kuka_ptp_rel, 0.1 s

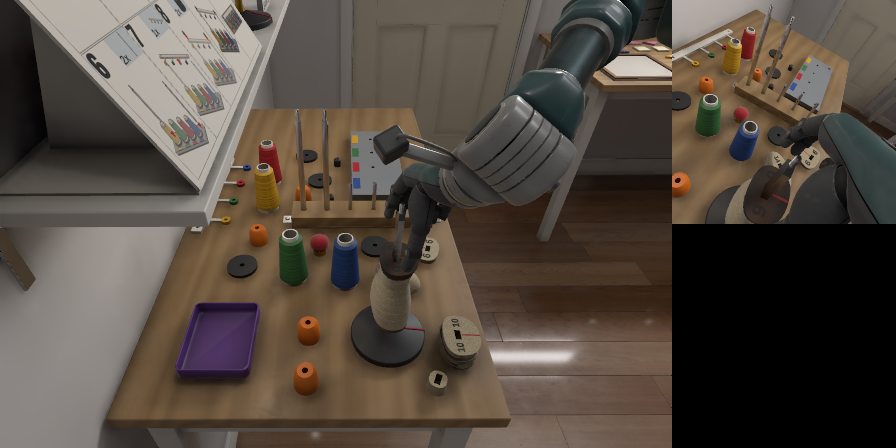R joints 106 65 -118 129 -127 98 -33, 462 -296 222, 24 4 -97, 21 -98 2, 83, tips 15 -2 124, 24 96 125, 6 95 125, -10 40 66, -21 39 59. Torso joints 735. Base. Camera 475 139 591, 13 -76 -63, -99 -16 -1

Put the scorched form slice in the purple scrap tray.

PTP_REL {A1 -1.27, A2 -0.57, A3 -1.02, A4 -0.47, A5 -1.35, A6 -1.02, A7 1.27}
GRIP(82.7)
